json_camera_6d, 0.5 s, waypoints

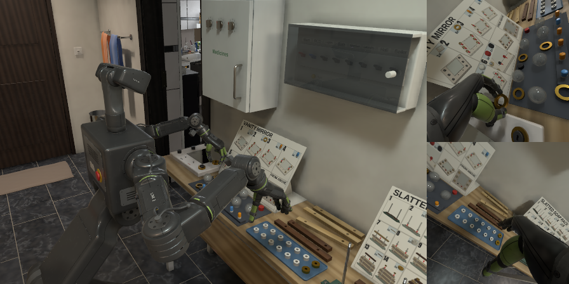R 165 222 1091, -1 92 38, 84 -20 51, 96, tips 15 -12 123, 21 106 124, 4 106 125, -13 107 122, -28 104 102. L 11 92 1730, 0 92 39, -96 -11 27, 31, tips 15 -23 124, 24 -69 126, 6 -69 125, -10 -43 56, -22 -42 51. Base. Camera 831, 0 -92 -38
{"right": {"position": [0.165, 0.222, 1.091], "rotation": [-0.549, -0.325, 0.770, 0.836, -0.200, 0.511], "gripper": 0.096, "thumb": [0.015, -0.012, 0.123], "index": [0.021, 0.106, 0.124], "middle": [0.004, 0.106, 0.125], "ring": [-0.013, 0.107, 0.122], "little": [-0.028, 0.104, 0.102]}, "left": {"position": [0.011, 0.092, 1.730], "rotation": [-0.293, 0.372, -0.881, -0.956, -0.109, 0.272], "gripper": 0.031, "thumb": [0.015, -0.023, 0.124], "index": [0.024, -0.069, 0.126], "middle": [0.006, -0.069, 0.125], "ring": [-0.010, -0.043, 0.056], "little": [-0.022, -0.042, 0.051]}, "base": [0.000, 0.000, 0.000]}

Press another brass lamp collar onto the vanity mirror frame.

{"right": {"position": [0.166, 0.223, 1.092], "rotation": [-0.556, -0.318, 0.768, 0.831, -0.211, 0.514], "gripper": 0.096, "thumb": [0.015, -0.012, 0.123], "index": [0.021, 0.106, 0.124], "middle": [0.004, 0.106, 0.125], "ring": [-0.013, 0.107, 0.122], "little": [-0.028, 0.104, 0.102]}, "left": {"position": [0.014, 0.073, 1.805], "rotation": [-0.290, 0.371, -0.882, -0.957, -0.111, 0.267], "gripper": 0.015, "thumb": [0.016, -0.034, 0.122], "index": [0.023, -0.062, 0.124], "middle": [0.006, -0.066, 0.124], "ring": [-0.010, -0.043, 0.056], "little": [-0.021, -0.041, 0.051]}, "base": [0.000, 0.000, 0.000]}
